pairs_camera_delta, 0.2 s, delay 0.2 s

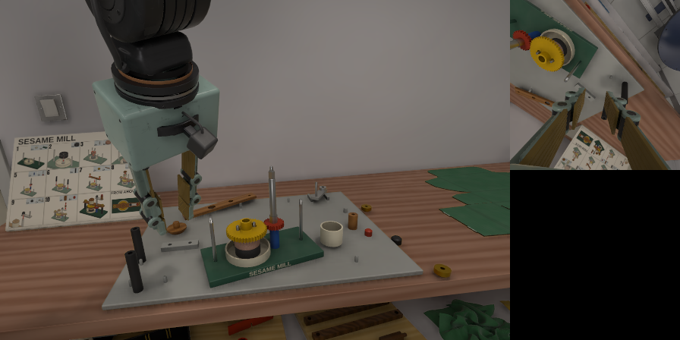R -143 74 478, -14 71 69, -73 40 -56, 40. Base. Camera 372, -6 -95 -30

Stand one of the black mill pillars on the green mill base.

position x=-46 y=+13 z=+2 rotation rx=-13.7 ry=-6.8 rz=-9.4 grip=+1 | base forward=+0 left=+0 turn_left=+0.0
